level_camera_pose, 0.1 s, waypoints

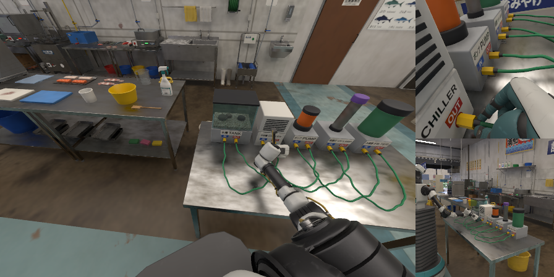R 422 617 576, 8 68 73, 99 1 -11, 0, tips 14 37 124, 16 56 126, 7 45 63, -10 42 56, -22 41 51. Base. Head -24 42. Camera 660, 1 69 72, 100 -1 0
R606654394508568573599501489000t500500500i500500500m500500500r500500500l500500500 B500500500 E500500

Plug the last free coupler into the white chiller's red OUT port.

R606654394507567573599501489000t502507497i502492496m500499505r500500503l501498502 B500499500
